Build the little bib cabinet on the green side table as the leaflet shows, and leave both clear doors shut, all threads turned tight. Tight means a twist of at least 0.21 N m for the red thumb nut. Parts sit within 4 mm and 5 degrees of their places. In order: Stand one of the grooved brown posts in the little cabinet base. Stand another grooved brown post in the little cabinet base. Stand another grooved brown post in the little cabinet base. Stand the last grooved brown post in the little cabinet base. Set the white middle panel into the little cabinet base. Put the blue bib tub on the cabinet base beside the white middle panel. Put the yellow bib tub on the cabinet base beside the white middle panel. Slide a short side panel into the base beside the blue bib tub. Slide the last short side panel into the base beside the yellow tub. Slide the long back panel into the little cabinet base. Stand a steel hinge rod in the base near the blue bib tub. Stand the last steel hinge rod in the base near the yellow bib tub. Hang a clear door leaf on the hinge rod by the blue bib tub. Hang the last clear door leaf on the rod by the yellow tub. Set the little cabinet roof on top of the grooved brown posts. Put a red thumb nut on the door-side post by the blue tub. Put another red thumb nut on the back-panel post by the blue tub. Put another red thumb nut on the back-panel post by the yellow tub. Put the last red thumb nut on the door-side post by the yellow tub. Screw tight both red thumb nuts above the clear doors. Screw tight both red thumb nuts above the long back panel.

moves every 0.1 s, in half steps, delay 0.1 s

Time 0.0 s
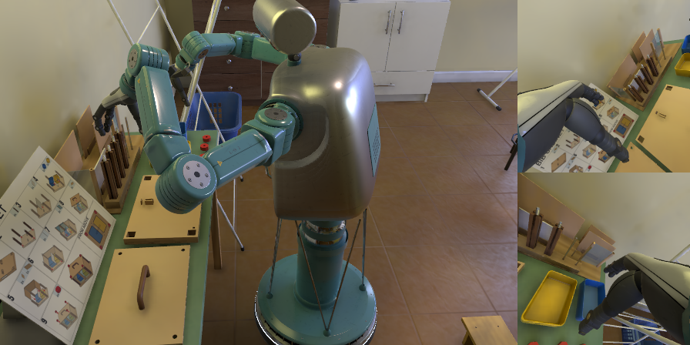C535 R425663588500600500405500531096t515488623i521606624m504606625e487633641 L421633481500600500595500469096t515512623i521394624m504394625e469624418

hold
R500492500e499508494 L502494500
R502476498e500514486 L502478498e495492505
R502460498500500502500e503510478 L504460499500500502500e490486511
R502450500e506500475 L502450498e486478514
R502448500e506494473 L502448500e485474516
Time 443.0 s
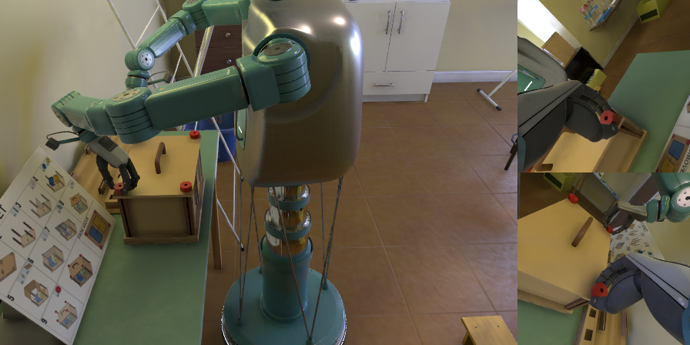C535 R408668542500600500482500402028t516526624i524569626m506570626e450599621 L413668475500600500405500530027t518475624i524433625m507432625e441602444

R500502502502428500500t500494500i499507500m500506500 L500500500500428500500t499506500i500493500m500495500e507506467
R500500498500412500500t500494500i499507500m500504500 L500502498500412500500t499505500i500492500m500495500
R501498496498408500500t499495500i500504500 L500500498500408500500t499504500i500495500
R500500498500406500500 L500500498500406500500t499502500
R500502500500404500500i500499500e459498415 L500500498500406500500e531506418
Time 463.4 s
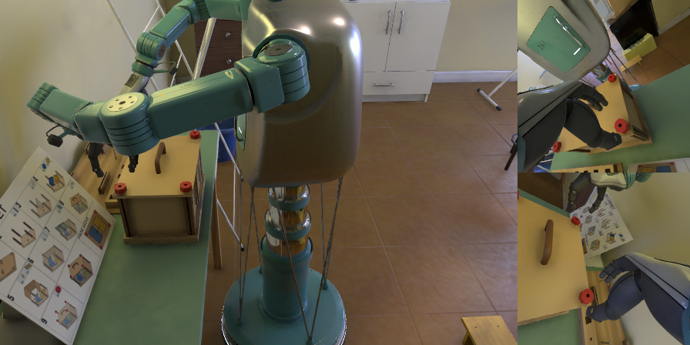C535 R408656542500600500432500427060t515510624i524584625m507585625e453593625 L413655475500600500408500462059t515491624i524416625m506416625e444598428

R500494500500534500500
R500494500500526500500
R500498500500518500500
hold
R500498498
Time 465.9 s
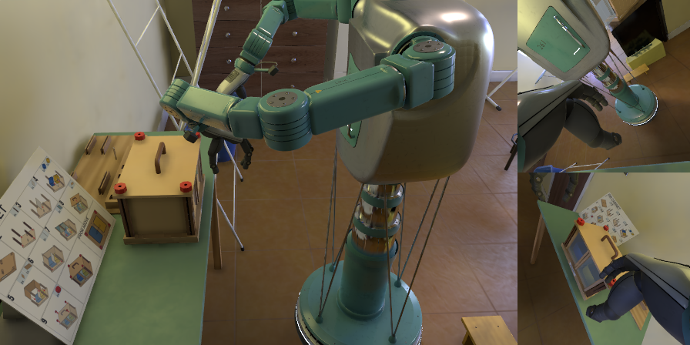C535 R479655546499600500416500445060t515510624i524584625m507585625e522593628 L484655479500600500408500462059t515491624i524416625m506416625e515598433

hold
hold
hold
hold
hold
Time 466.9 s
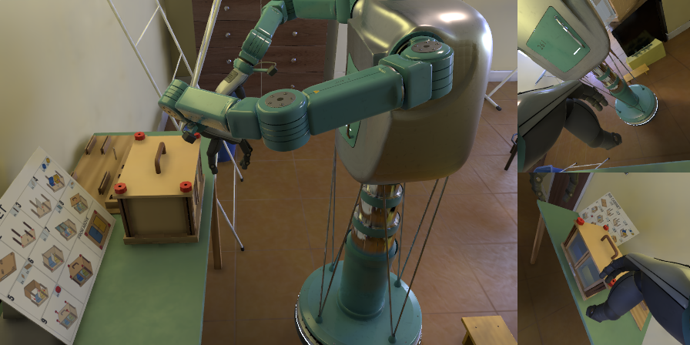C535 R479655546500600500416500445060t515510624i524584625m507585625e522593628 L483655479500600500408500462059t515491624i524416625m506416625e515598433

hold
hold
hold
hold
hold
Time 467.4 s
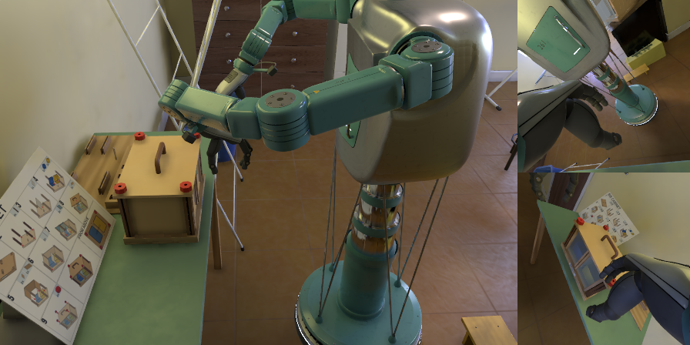C535 R479655546500600500416500445060t515510624i524584625m507585625e522593628 L483655479500600500408500462059t515491624i524416625m506416625e515598433

done
